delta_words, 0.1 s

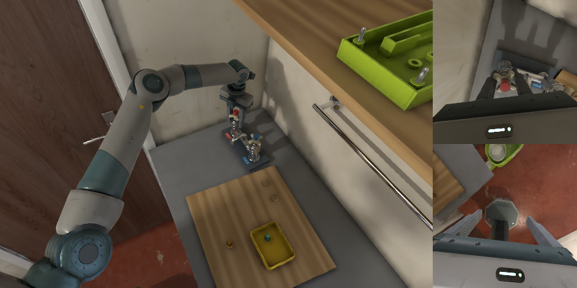R -136 629 -161, 0 100 0, -36 0 -93, 128. L 42 862 776, 0 100 0, 80 0 -59, 43. Camera 956, -4 79 61, 100 5 0

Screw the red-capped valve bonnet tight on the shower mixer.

R right 0 tipaway 0 L right 0 cw 35 close 10
